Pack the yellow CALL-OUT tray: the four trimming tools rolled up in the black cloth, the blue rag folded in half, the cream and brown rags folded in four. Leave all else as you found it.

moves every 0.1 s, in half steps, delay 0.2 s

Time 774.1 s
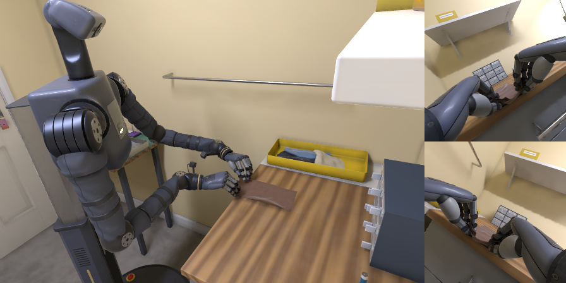C526 R514655454572569503568429482000t514539625i521552626m504551626r487547621l473549609e422639387 L524655471533569436450571550000t515460626i523448626m504449626r487453622l473451609e424625535

hold
Li498520491
hold
R498494501 L499494502
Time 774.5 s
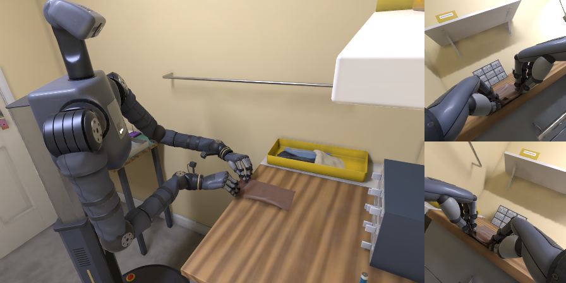C526 R514655454573569503568429482000t514540625i521552626m505551626r487547621l473549609e422639387 L524655470533569436450571550000t513459625i521447626m503449626r487453622l473451609e424625535

R494484502 L495486505
R490478503501500502500 L493478506502502501500
R490476503 L491476504
R491478504501500504500 L493476506
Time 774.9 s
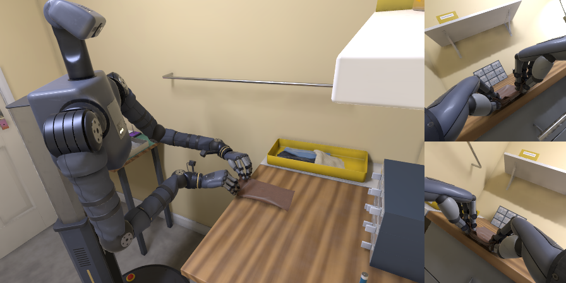C526 R514653454572569503568429482000t514540625i521552626m505551626r487547621l473549609e421639387 L524653471533569436450571550000t514458625i523447626m503449626r487453622l473451609e424625536

R491478504 L493478504502500501500e498484525
R493476504501500502500 L493476504e499480529
R493476504501498504500 L493476504502500501500e498482525
R493476504 L493476504502500501500
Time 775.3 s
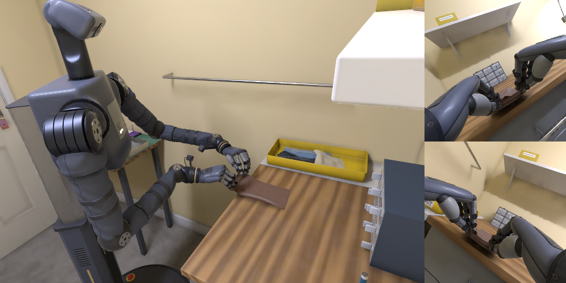C526 R512648455571570503570431481000t514541625i521552626m505551626r487547621l473549609e420639388 L522648472532571437450569552000t514458625i523447626m503449626r487453622l473451609e423622541

R493476504501500502500 L493474504502500501500
R493476504501500502500 L493476504503500503500
R493476504499500504500 L493476504
R495476503 L495476503502502501500
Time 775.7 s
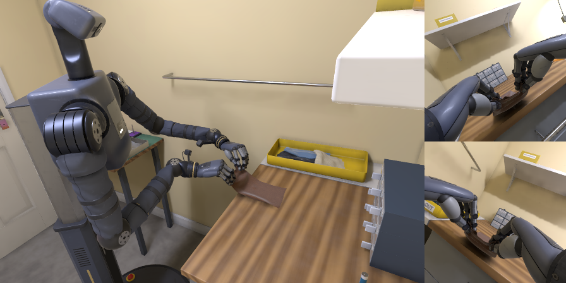C526 R510642456569572504571433481000t514541625i521552626m505551626r487547621l473549609e419639389 L520642473531572438449567553000t514458625i523447626m503449626r487453622l473451609e423618547

R496476501501500504500 L495476503502502501500
R496474501 L495474503502500501500
R494474502501498504500 L495476503503500503500
R495476503e509500504 L497474503503500503500
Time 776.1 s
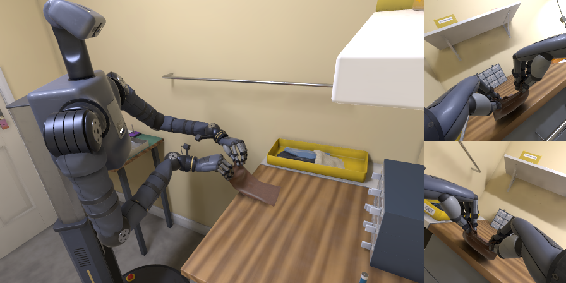C526 R509637457567574504573435481000t514541625i521552626m505551626r487547621l473549609e418639391 L519637474529574439448566555000t514458625i523447626m503449626r487453622l473451609e423614551

R496476501499500504500e517500502 L496476501504502501500
R496474501499500504500e519498503 L496474501504502501500
R497474503501500504500e519498503 L497476503
R497476503501500504500e521498503 L497474503503500503500
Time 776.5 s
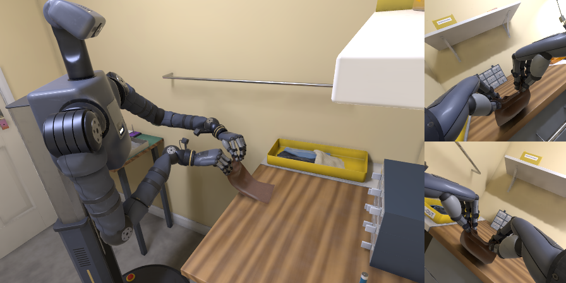C526 R508632457565576505575437482000t514541625i521552626m505551626r487547621l473549609e419639392 L518632474528576441447563557000t514458625i523447626m503449626r487453622l473451609e424610555

R496474501e521498503 L496474501
R498480501501498502500e517500502 L499480502502500501500
Re509500502
R499498498501500502500 L500498500
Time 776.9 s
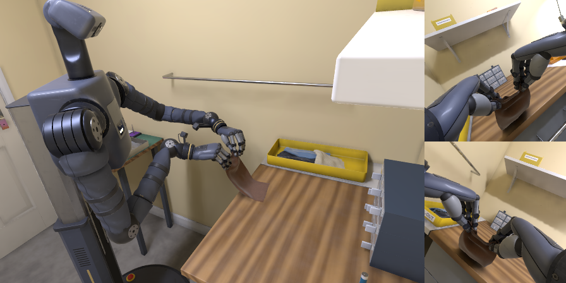C526 R507626458563577506577439482000t514541625i521552626m505551626r487547621l473549609e424638393 L517627475526578443446561558000t514458625i523447626m503449626r487453622l473451609e426605558

hold
hold
hold
hold
hold
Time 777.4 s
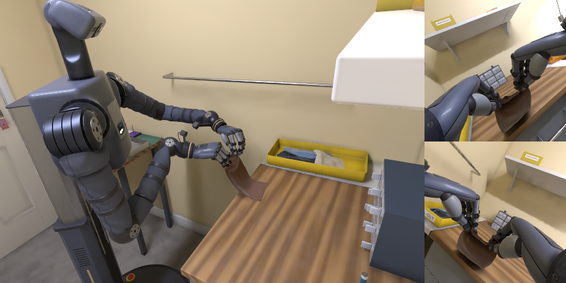C526 R507626458562578506578439482000t514541625i521552626m505551626r487547621l473549609e425638393 L517626475526578443446561558000t514458625i523447626m503449626r487453622l473451609e426604559

hold
R509506494502500506500e513498495 L507506496505502505500
R516510490503498512500e524498490 L514510492511504510500
R520512489504496515500e528496489 L518512489511504512500
R520514489504498515500e526496489 L518514489511502512500
R520514489504498515500e526496489 L516514492511502512500
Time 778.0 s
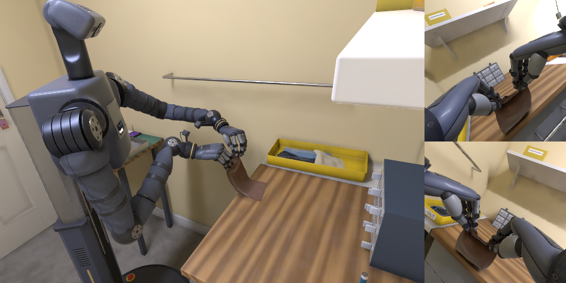C526 R509627457558581508581444482000t514541625i521552626m505551626r487547621l473549609e428638392 L519628474521582446445555562000t514458625i523447626m503449626r487453622l473451609e429602559

R516514492504496515500e528496489 L515512494513502511500
R518512491504496515500e528494489 L514512492513502509500
R518512489504498515500e528494487 L516514492511502510500
R518514489504498515500e528494487 L516514492511504512500
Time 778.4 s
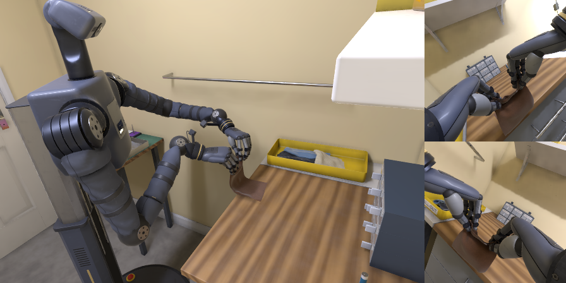C526 R513631455548587512587455482000t514541625i521552626m505551626r487547621l473549609e433637390 L522631472513588453441545567000t514458625i523447626m503449626r487453622l473451609e437600557

R518514489504498515500e527494485 L514514492511504512500
R518514489504496515500e527492485 L514514492511502512500
R518514489505496513500e527492483 L517514494511502512500
R518514491505496513500e527492483 L517514494511504512500
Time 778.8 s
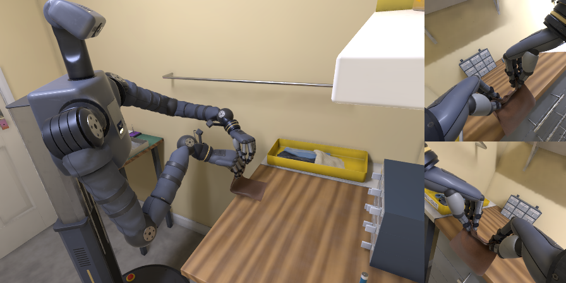C526 R517634453537592515592466483000t514541625i522552626m505551626r487547621l473549609e440636387 L525635471504592460440534572000t514458625i523447626m503449626r487453622l473451609e444598553

R518514489506496515500e525490483 L515514494511504510500
R518514489506498515500e524488481 L515516494509504510500
R518516489505498513500e524488481 L515516494509504512500
R518516489504496514500e524490481 L517516494511504512500
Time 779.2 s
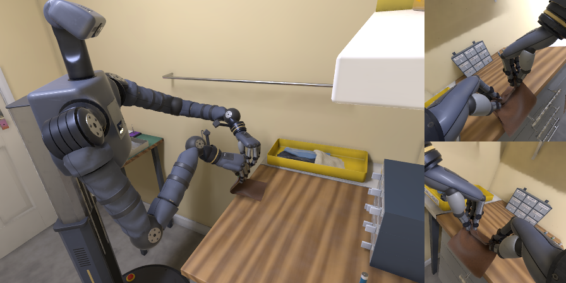C526 R520638451526594520596477484000t514541625i522552626m505551626r487547621l473549609e445634383 L528638469495594467439523576000t514458625i523447627m503449626r487453622l473451609e451596548

R518516489504496514500e524488481 L515516494511502512500
R518514489505496513500e524488479 L515514494511502510500
R518516489505496513500e522488482 L515516494511504510500
R518516489504496514500e519490487 L515516494508504508500
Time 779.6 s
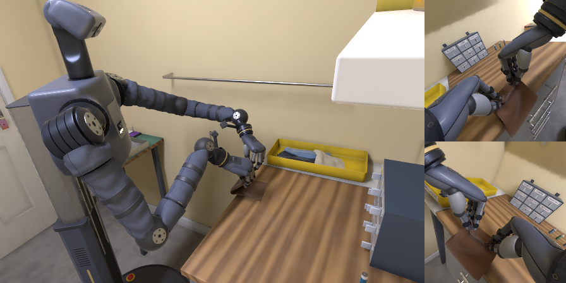C526 R524641450516596524598487486000t515541625i522552626m505551626r487547621l473549609e450632379 L531642468485596474439512579000t514458625i523447627m503449626r487453622l473451609e457594542

R518516489504496514500 L515516494508504508500
R518516489503496512500 L515516494510504508500
R518516489501498512500 L514516492510504508500
R516518490501496512500 L514518492510504508500
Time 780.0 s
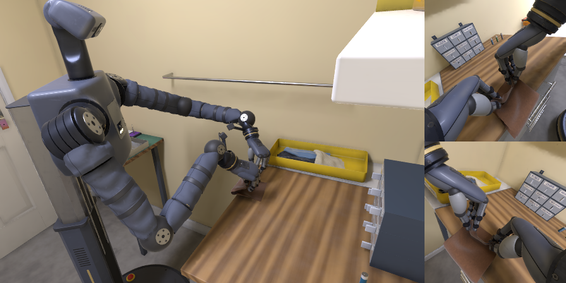C526 R527645448505596528599498489000t515541625i522552626m505551626r487547621l473549609e454629376 L534645466478596481441502581000t514458625i523447627m503449626r487453622l473451609e463593535

R516516490503496512500 L515514494510504506500
R510510491 L510508497
R503504495499500502500 L502504501502500501500
hold
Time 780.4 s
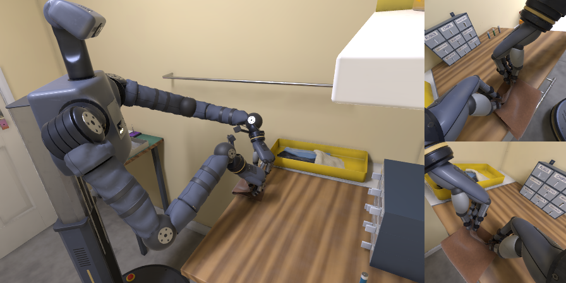C526 R531648446497595530599506491000t515541625i522552626m505551626r487547621l473549609e457628376 L537648464473595488444494582000t514458625i523447627m503449626r487453622l473451609e468591526

hold
hold
hold
R503504495501498504500 L502504501504502501500
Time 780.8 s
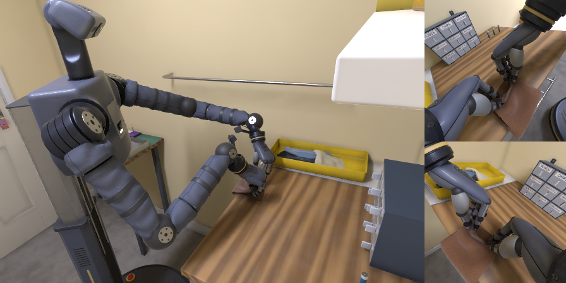C526 R531648446496595530599507491000t515541625i522552626m505551626r487547621l473549609e457628376 L537648465472595488443493582000t514458625i523446627m503449626r487453622l473451609e469591525

R505508497500498508500 L504508501507504502500
R507510496500498508500 L506510500507504504500
R507510496500498508500 L508512500507502504500
R507510494500498508500 L508510498509502504500
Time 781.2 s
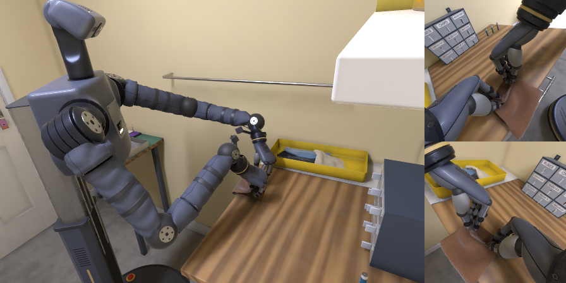C526 R531649446492595530599511492000t515541625i522552626m505551626r487547621l473549609e458627377 L537649464470595491445490583000t514457625i523446627m503449626r487453622l473451609e470590523

R505508495500496508500 L506510500509502504500
R503506497 L502506501505502503500
hold
R499500498
